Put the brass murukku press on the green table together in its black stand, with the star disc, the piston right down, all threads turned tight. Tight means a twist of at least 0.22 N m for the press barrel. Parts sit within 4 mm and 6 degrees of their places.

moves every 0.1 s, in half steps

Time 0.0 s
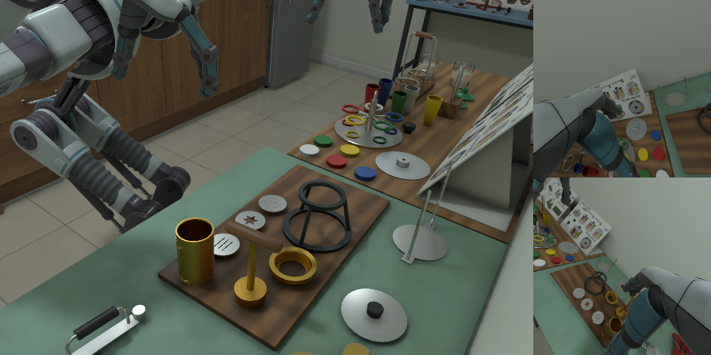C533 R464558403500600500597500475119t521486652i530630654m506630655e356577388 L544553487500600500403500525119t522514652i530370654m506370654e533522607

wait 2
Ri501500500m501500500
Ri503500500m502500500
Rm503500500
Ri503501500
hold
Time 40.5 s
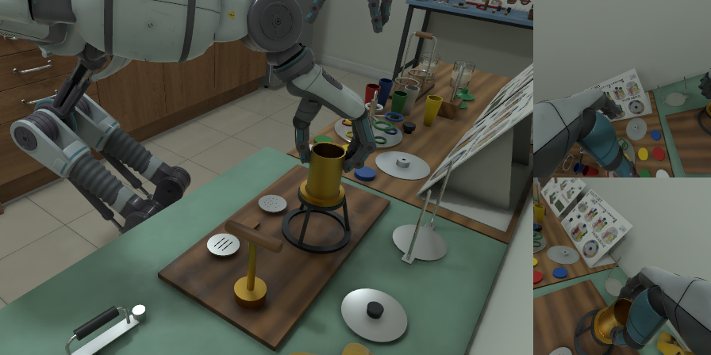C533 R531593413500600501598500482051t522522653i534593654m508594654e395524390 L543553488500600500403500525119t522514652i530370654m506370654e533522607

R497512497497578503500
R499510499497578503500
R499512499497576503500
R499512499497576503500
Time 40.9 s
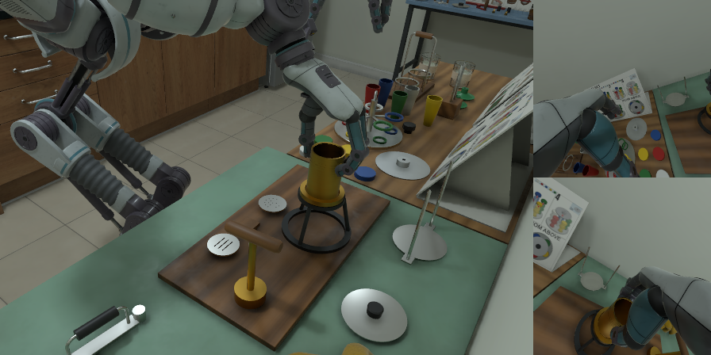C533 R531593413501600501573500432051t522522653i534593654m508594654e405507398 L543553488500600500403500525119t522514652i530370654m506370654e533522607

R499512499499576504500
R499512499499578504500
R499512499499578504500
R499510499499578504500
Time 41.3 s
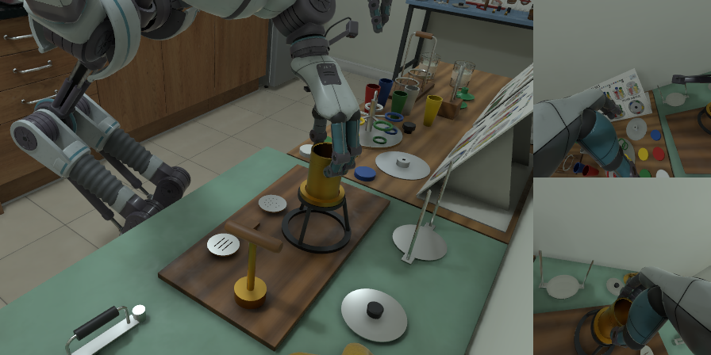C533 R531593412501600501525500403051t522522653i534593654m508594654e421495410 L543553488500600500403500525119t522514652i530370654m506370654e533522607

R499510499499576504500
R499510499500576503500
R500510500500576503500
R500510500500578503500t500527494i499486498
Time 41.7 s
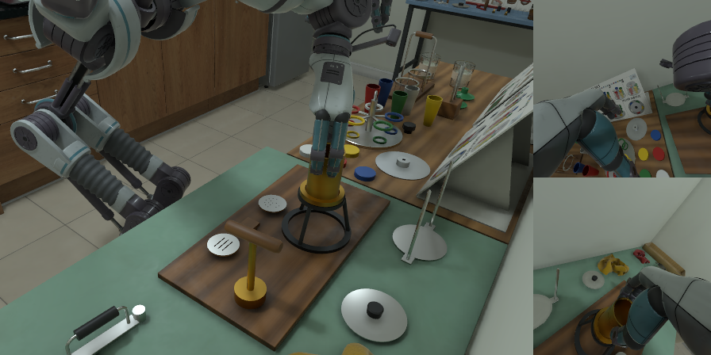C533 R531593412502600500470501405051t522522653i534593654m508594654e437491419 L543553488500600500403500525119t522514652i530370654m506370654e533522607

R500512500501578504500
R500510500501576504500
R500510500501576504500
R500510500500572503500
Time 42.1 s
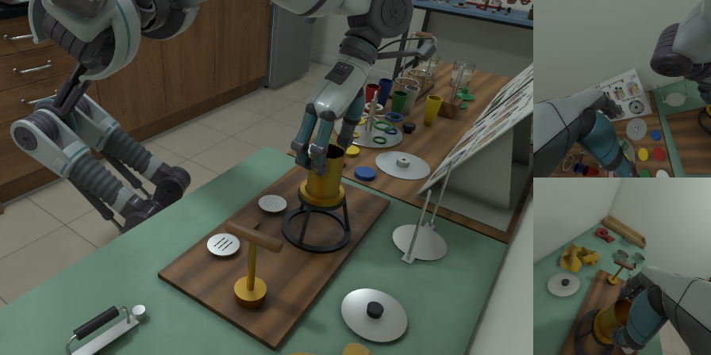C533 R531593412501600500423500436051t520522653i534593654m509594654e450493425 L543553488500600500403500525119t522514652i530370654m506370654e533522607

R500510500501566501500
R500510500501552501500
R501510501501526501500
R501510501501508501500
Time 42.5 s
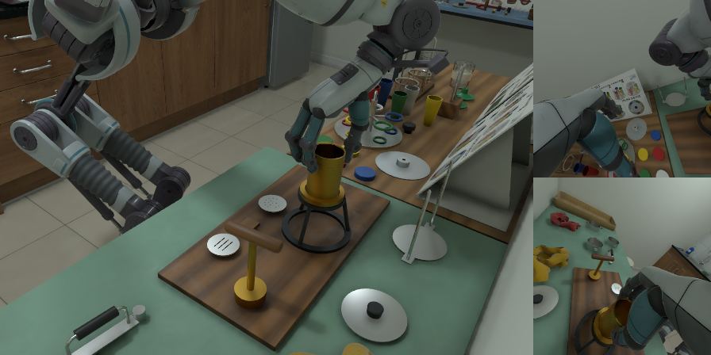C533 R531593412500600499406500467051t520522653i534593654m509594654e455497424 L543553487500600500403500525119t522514652i530370654m506370654e533522607

hold
hold
R501502499500500500500t503527495m500486497
hold
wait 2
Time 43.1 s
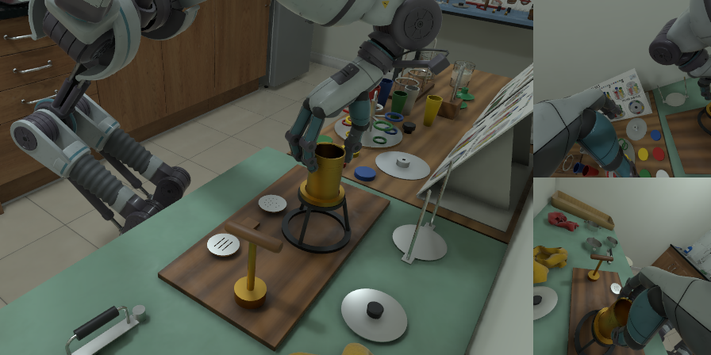C533 R531593412500600499405500468051t520522653i534593654m509594654e455497424 L543553488500600500403500525119t522514652i530370654m506370654e533522607

R500500500
hold
Rt504528495
hold
R500502500t503521496i498490498m500489497
R501506501500498500500t501507499i499496499m500496499
R501510501501494501500t499500500i500501500m500501500e500510492
R501506501503490500500t499499500
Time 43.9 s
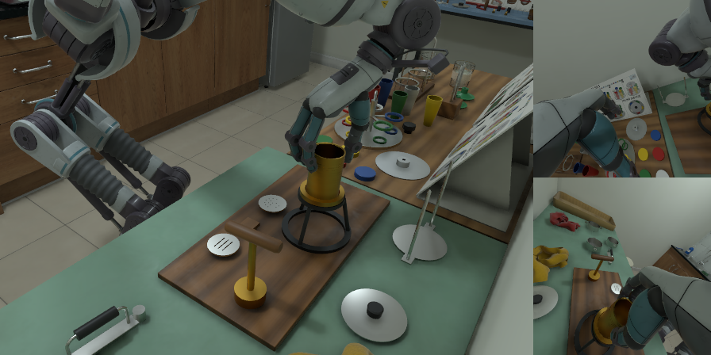C533 R531593412500600499406500466053t521521653i534594654m509595654e455498423 L543553488500600500403500525119t522514652i530370654m506370654e533522607

R500504500503490500500t499499500
R500498500500486500500i500501500m500501500e492502492
R501496501500480500500t500498500i500502500m500503500e489510483
R500496500500466500500t500494500i500507500m500507500e479512476
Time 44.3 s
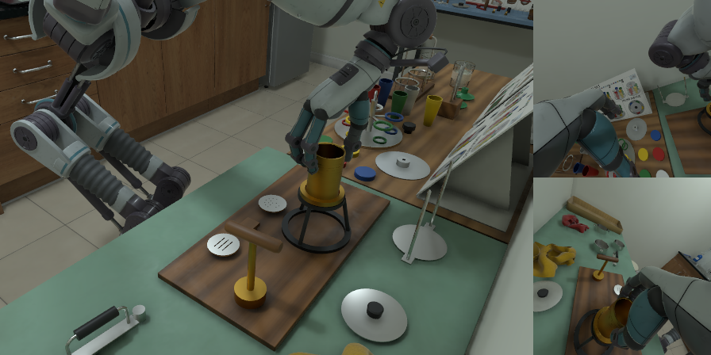C533 R531593412500600500410500456057t520519653i534596655m509597654e453499421 L544553488500600500403500525119t521514652i530370654m506370654e533522607

R499498499500450500500t501493500i499508500m500507500
R497500500499426499500t501496500i499506500m500504500
R499498501500408497500i499501500
R499498501501400499500i500499500m500499500
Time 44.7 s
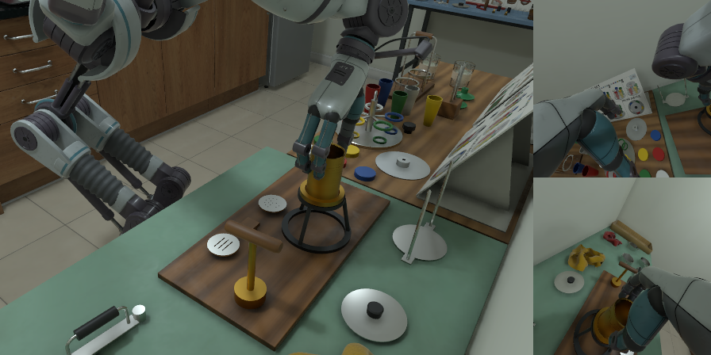C533 R532593412500600500443500418069t521513653i533603655m509603654e444498416 L544553488500600500403500525119t522514652i530370654m506370654e533522607

R497500500500400500500e412510452
R497502497500400497500
R497500497500400497500
R499498499501398496500
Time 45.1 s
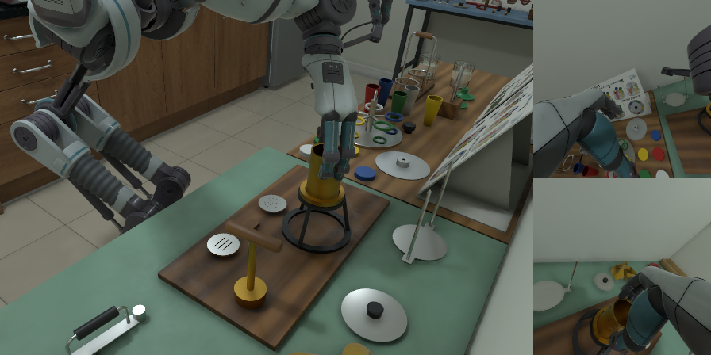C533 R531593412499600500513500401068t521513653i534602655m509602654e425502405 L544553487500600500403500525119t522514652i530370654m506370654e533522607

R497498500503398497500
R496500499503402497500
R497502497501408496500
R500502497503414497500
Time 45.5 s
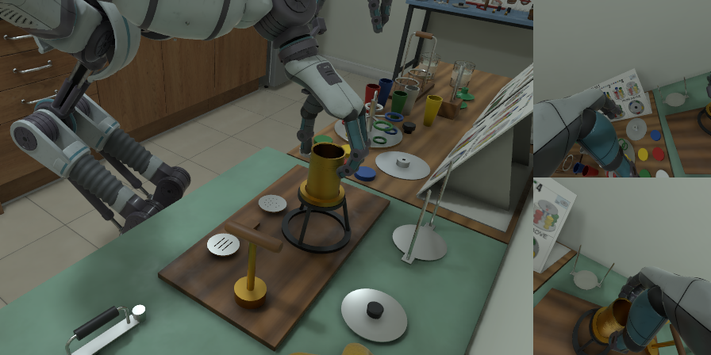C533 R531592412499600499576500434068t521513653i534602655m509602654e404518393 L543553487500600500403500525119t522514652i530370654m506370654e533522607

R500500497503418497500
R500500497503422497500
R500500497503426497500
R501500499504430499500
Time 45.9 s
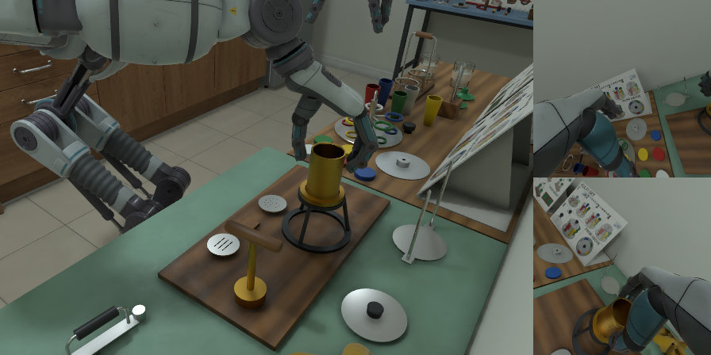C533 R531593412500600499599500487068t521513653i534602655m509602654e395532387 L543553487500600500403500525119t522514652i530370654m506370654e533522607

R501500499503432500500
R501500499503432500500
R501500499503430500500
R501500499503428500500
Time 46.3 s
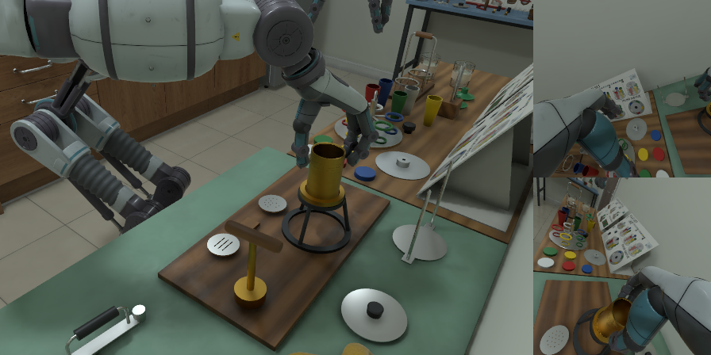C533 R531592412500600499593501537068t521513653i534602655m509602654e397537385 L544553487500600500403500525119t522514652i530370654m506370654e533522607

R501502499503426500500
R503502500503424500500
R503502500503416503500
R503500500503408503500
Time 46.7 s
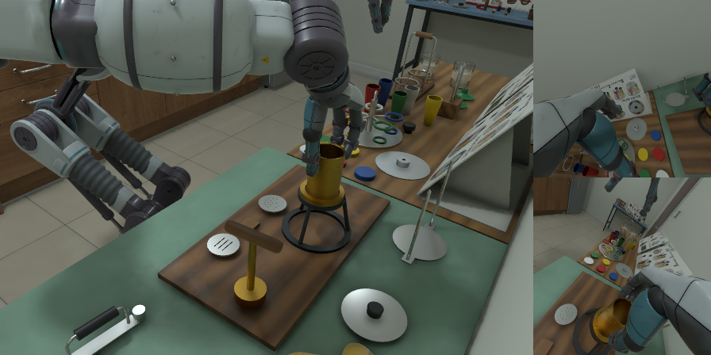C533 R531593411501600499558500582068t521513653i534602655m509602654e408537386 L543553487500600500403500525119t522514652i530370654m506370654e533522607

R503502503503404503500
R503502503501400501500
R503502503500398503500
R503502503500398503500
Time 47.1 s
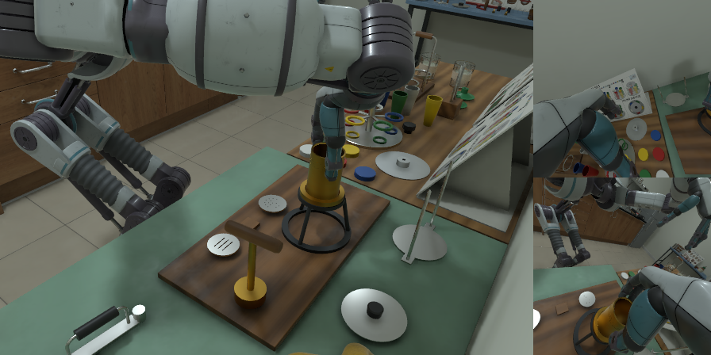C533 R531593411502600500489500599068t521513653i534602655m509602654e429534391 L544553487500600500403500525119t522514652i530370654m506370654e533522607

R504502504500400503500
R503502503499400504500e588478542
R500502503497410503500
R500498503497426503500
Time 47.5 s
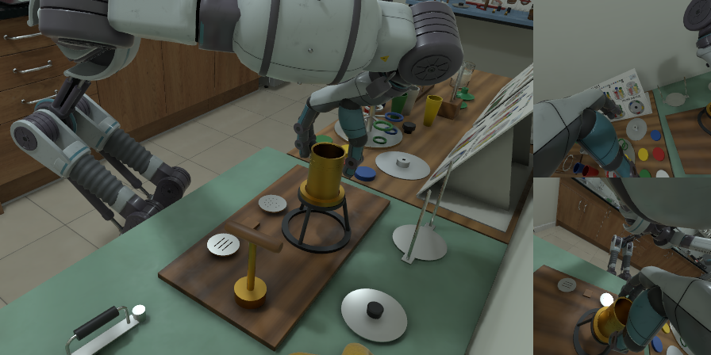C533 R531593412502600501427500568068t521513653i534602655m509602654e446531398 L544553487500600500403500525119t522514652i530370654m506370654e533522607

R500500503497454503500
hold
R500500500499496501500
hold
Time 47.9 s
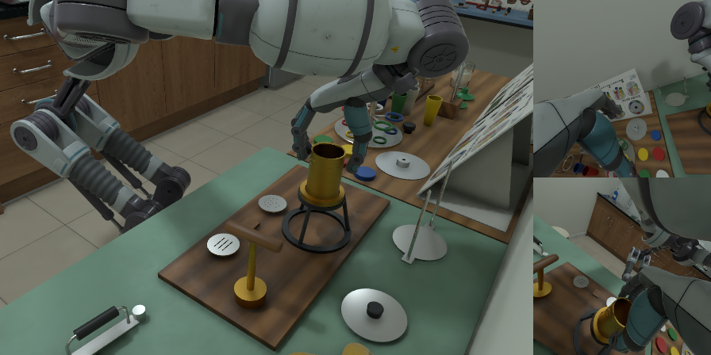C533 R531593412501600500414500551068t521513653i534602655m509602654e449530400 L544553487500600500403500525119t522514652i530370654m506370654e533522607

R500500500t500501500i500499500
R500500500499502501500t500504500i500496500m500496500
R500500500500504500500t500505500i500495500m500495500
R500500500500508500500t500505500i500495500m500495500
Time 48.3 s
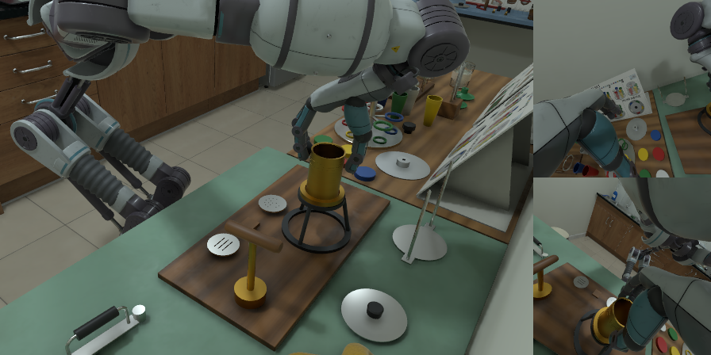C533 R531592412500600500415500552062t521516653i534599655m509599654e449530400 L544553488500600500403500525119t522514652i530370654m506370654e533522607

R500500500500510500500t500504500i500495500m500495500
R500500500500512500500t500504500i500495500m500495500
R500500500501516501500t500504500i500499500m500495500
R501500499500528500500t500499500i500501500m500501500
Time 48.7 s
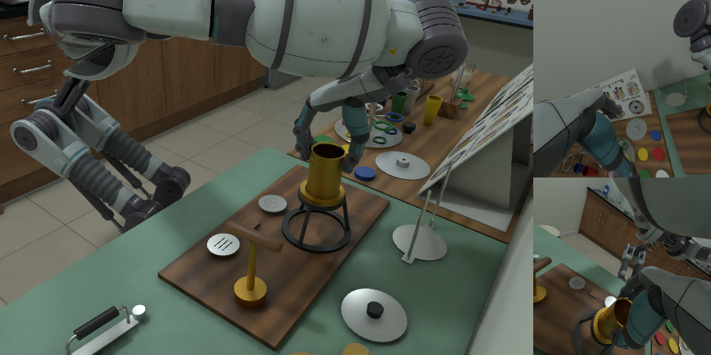C533 R531592412500600500420500560054t521520653i534595655m509595655e448530399 L543553487500600500403500525119t522514652i530370654m506370654e533522607

R501502499500544500500t501507499i499496499m500497499
R499506499500560500500t501517498i499490499m500491498
R499508499501570499500t502526495i499485498m500486496
R500508497501574499500t502526495
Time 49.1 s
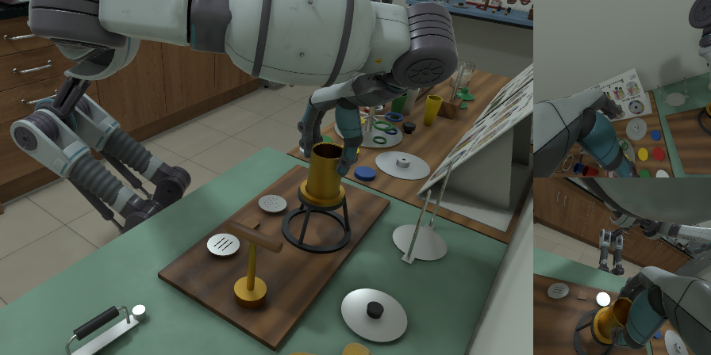C533 R531593412500600499450501587051t521522653i534594654m509594654e441531396 L543553488500600500403500525119t522514652i530370654m506370654e533522607

R500508497501576499500t502528495i498485498m499486497
R499508496501578499500
R499508496501578499500t503527494
R499508496501578499500
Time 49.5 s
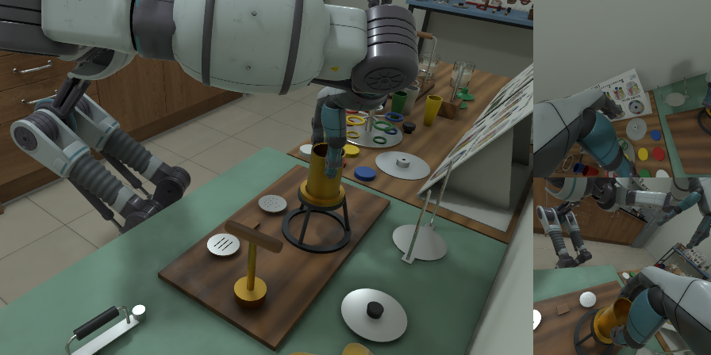C533 R531593412500600499504501600051t521522653i534594655m508593654e426533390 L543553488500600500403500525119t522514652i530370654m506370654e533522607

R499508496501576499500
R499508496501576499500
R497508497500578500500
R497510497499578499500
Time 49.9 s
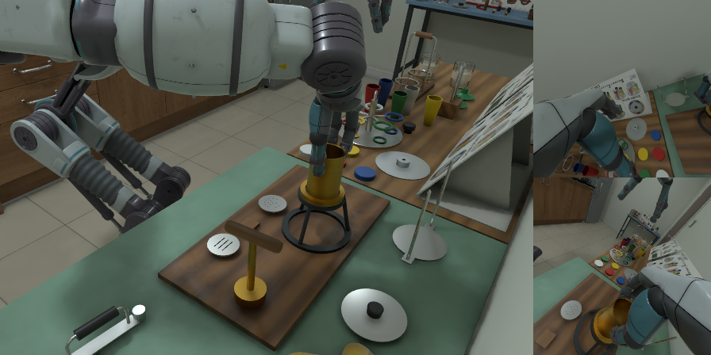C533 R531593412499600500557501582050t522523653i534594655m508593654e410536386 L543553488500600500403500525119t522514652i530370654m506370654e533522607

R497510497499576499500
R497510497499576499500
R497510497500576500500
R497510497500576500500t501526494
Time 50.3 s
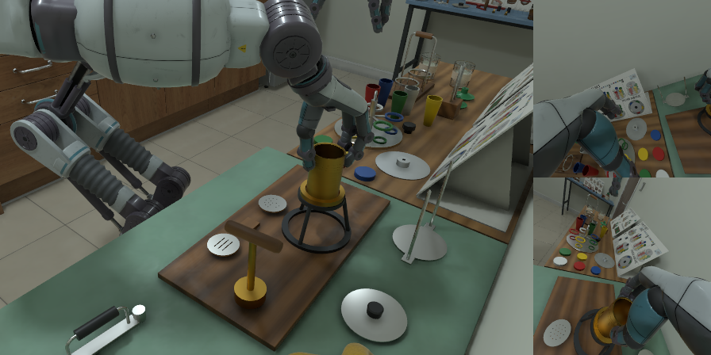C533 R531594412500600501592500539050t522523653i534594655m508593654e397536386 L543553488500600500403500525119t522514652i530370654m506370654e533522607

R497510497497576500500
R499512499497576500500
R499512499499576501500
R499512499497576503500
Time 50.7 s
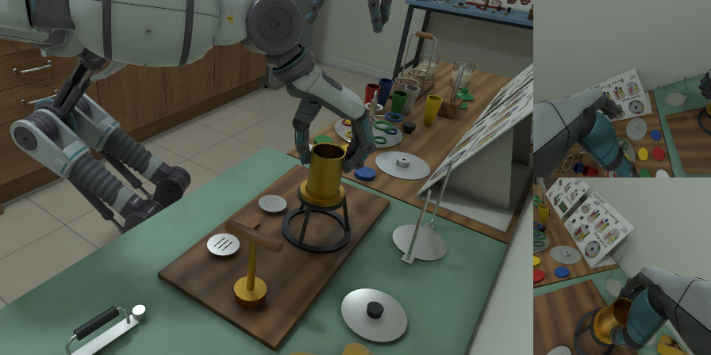C533 R531594412501600501599500484050t522522653i534594655m508593654e395526389 L543553488500600500403500525119t522514652i530370654m506370654e533522607

R499512499497576503500
R499512499497578503500t500527494
R499510499499578504500
R499512499499576504500
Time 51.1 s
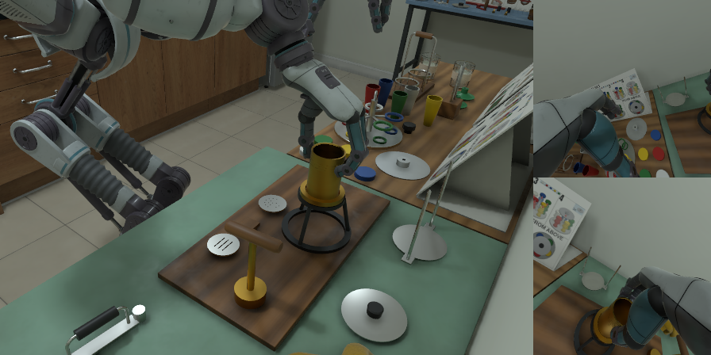C533 R531593412501600501575500434050t522522653i534594655m508593654e404510397 L543553488500600500403500525119t522514652i530370654m506370654e533522607

R500512497497576503500
R500512497499576504500
R501510499499578504500
R501512499500578503500
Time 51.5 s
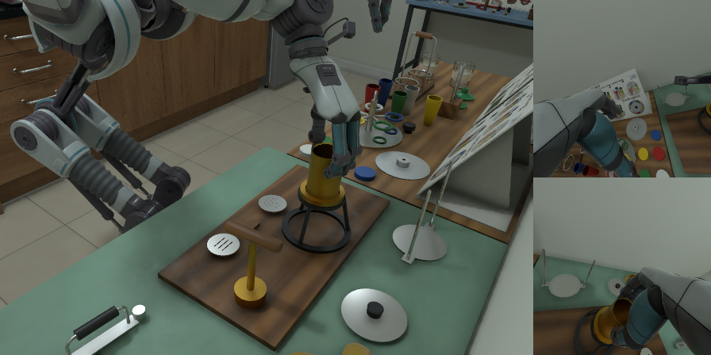C533 R531593412501600500528500404050t521522653i534593655m508593654e420497408 L543553488500600500403500525119t522514652i530370654m506370654e533522607

R501512499500578503500
R499510499501576504500
R500510500500576506500
R501510499500576506500
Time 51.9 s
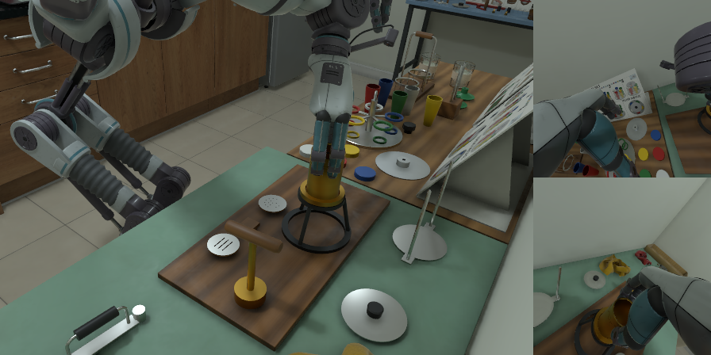C533 R531593412501600500473500404050t520522653i534593655m508593654e437492417 L543553488500600500403500525119t522514652i530370654m506370654e533522607

R501512499500578503500
R501510499501578501500
R501510499501576501500
R501510499503574503500
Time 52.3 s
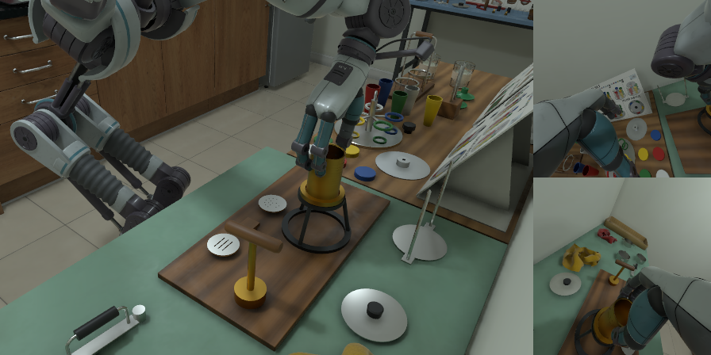C533 R531593412501600499425501434050t520522653i534593655m508593654e449494424 L543553488500600500403500525119t522514652i530370654m506370654e533522607

R501510499503568503500
R501510499501556501500
R500510500501532501500
hold
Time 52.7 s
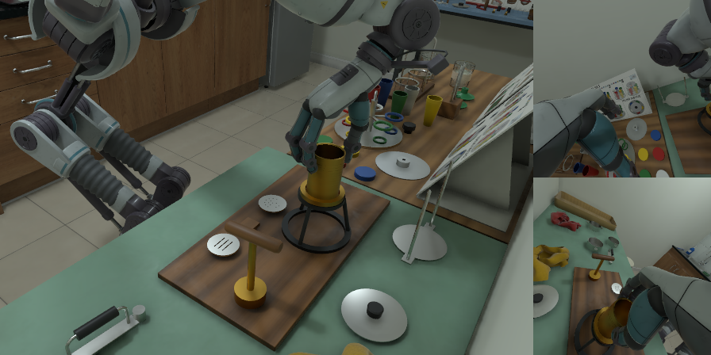C533 R531593412500600499406500467050t520522653i534593655m508593654e455497424 L543553488500600500403500525119t522514652i530370654m506370654e533522607

hold
R501500499500500500500
hold
R500502500
R500502500
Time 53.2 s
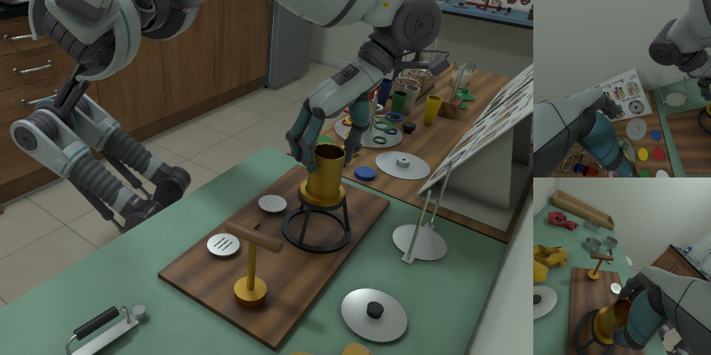C533 R531593412500600499405500468050t520522653i534593655m508593655e455498424 L544553487500600500403500525119t522514652i530370654m506370654e533522607

Rt502521496i499489498m501490497
R500506500500496500500t501507499i500496499m500497499
R500508500501494499500t500499500i500501500m499500500e497508489
R501506499503492500500m500501500e494514483
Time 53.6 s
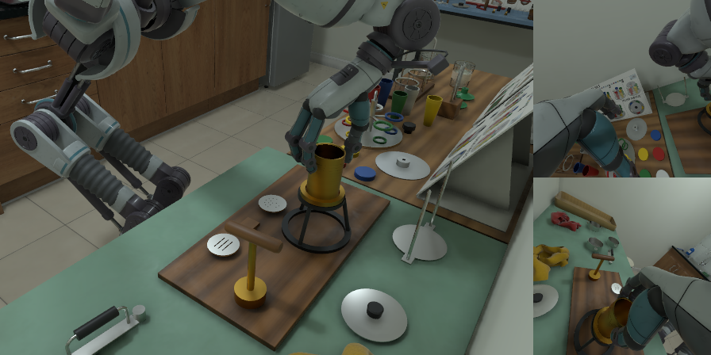C533 R531593412500600500406500465053t520520653i534595655m508594655e455498423 L543553488500600500403500525119t521514652i530370654m506370654e533522607

R501504499501490501500t499499500i499501500m500501500e493516482
R503500500500486500500e489512483
R500496500500480500500t500498500i500503500m500503500e486508483
R499496501500466500500t500494500i500506500m500506500
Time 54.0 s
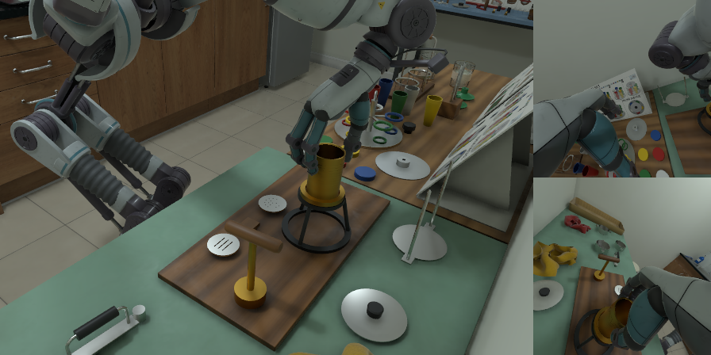C533 R531593412500600500411500454057t520519653i534597655m508597655e453501419 L544553487500600500403500525119t521514652i530370654m506370654e533522607

R499498501500448500500t501494500i500507500m501508500
R499500501500426497500i500504500m501505500
R500498500500410497500
R497498500499402499500
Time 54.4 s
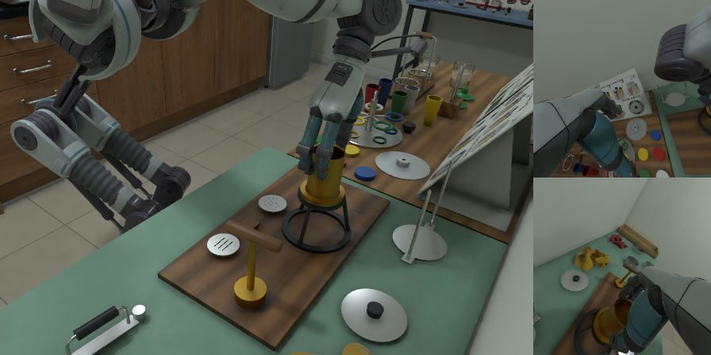C533 R532593412500600500451500413068t521514653i534602655m509603655e444498416 L544553488500600500403500525119t522514652i530370654m506370654e533522607

R496498499500398500500m500499500
R497500500501398499500
R499500499501400496500
R499500499501400496500
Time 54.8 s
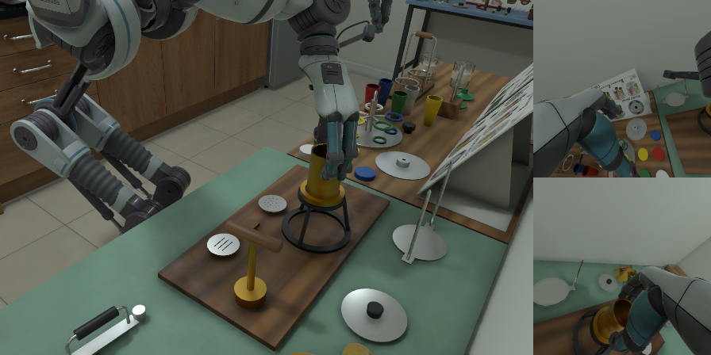C533 R531593412499600500523500403068t521513653i534602655m509602655e425501406 L544553488500600500403500525119t522514652i530370654m506370654e533522607

R497498497503400497500
R497500497501402499500
R499500499501406496500
R499500499503412497500
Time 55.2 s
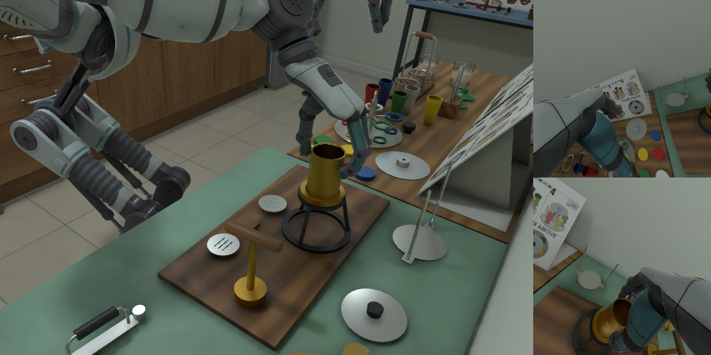C533 R531593412499600499581500441068t521513653i534602655m509602655e404517393 L543553487500600500403500525119t522514652i530370654m506370654e533522607

R499500499503418497500
R500500497503422497500e455582469
R501498496503428497500
R500500497504430499500
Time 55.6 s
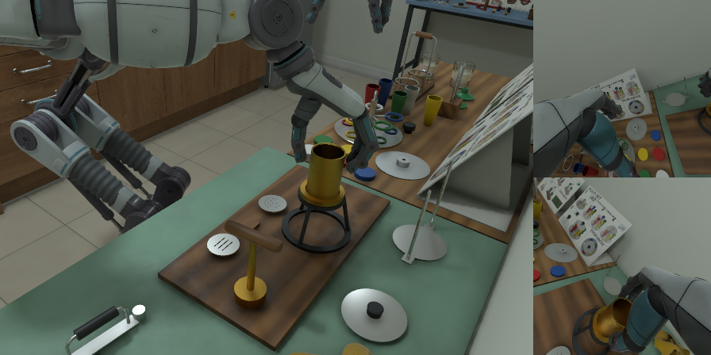C533 R531593412500600499600500493068t521513653i534602655m509602655e395532387 L543553487500600500403500525119t522514652i530370654m506370654e533522607

R501500499504430499500
R501500499503430500500
R501500499503432500500
R501500499503430500500
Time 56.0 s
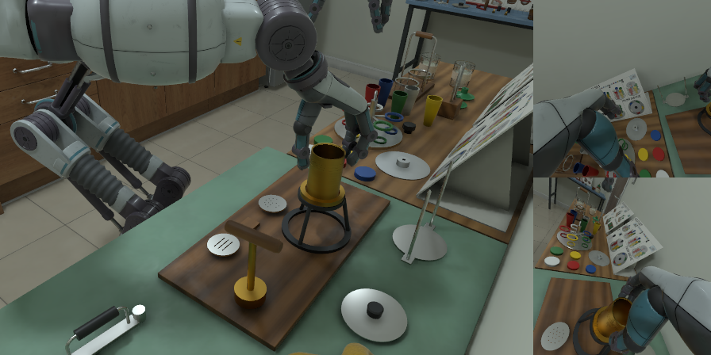C533 R531593412500600499590500543068t521513653i534602655m509602655e397537385 L543553487500600500403500525119t522514652i530370654m506370654e533522607

R501502499503426500500
R503500500503422500500
R503502500503416503500
R503502500503410503500
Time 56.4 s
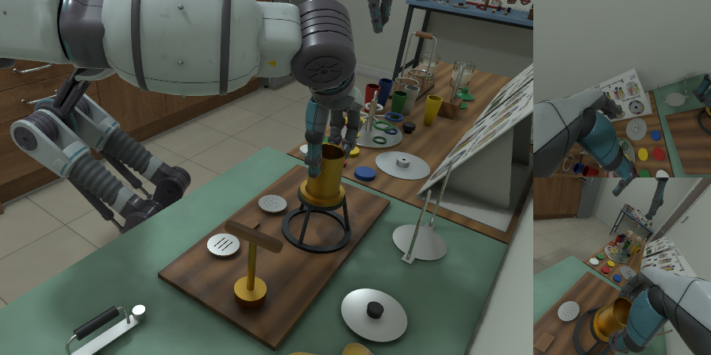C533 R531593411501600499550500586068t521513653i534602655m509602655e408537386 L543553487500600500403500525119t522514652i530370654m506370654e533522607

R503502503501404501500
R503500503501400501500
R503500503500398503500
R503502503500398503500
